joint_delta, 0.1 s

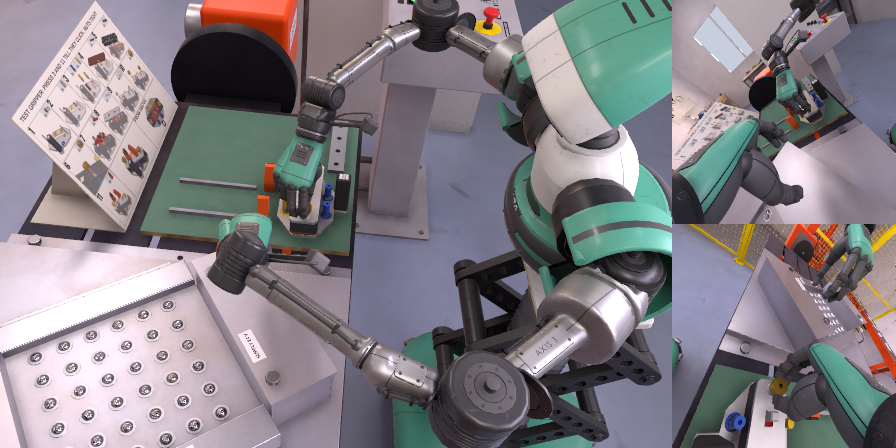R joints 100 55 -95 108 100 -51 -20, 499 -98 90, 0 -1 -100, 37 93 -1, 17, tips 13 28 124, 24 61 126, 7 59 126, -9 40 62, -20 39 56. L joints 100 47 -83 81 130 -68 -60, 561 116 178, 1 -21 -98, -4 98 -21, 67, tips 15 -6 125, 24 -88 126, 6 -88 125, -10 -40 66, -21 -39 59. Torso joints 199. Base. Camera 480 752 951, -4 -68 -73, -100 -2 7

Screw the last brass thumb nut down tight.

R533520462588280518879485t504514496i499492498m499490496r500500497l500500498 L501501500502499500501501t500500500i500500500m500500500r500500500l500500499 B500500500
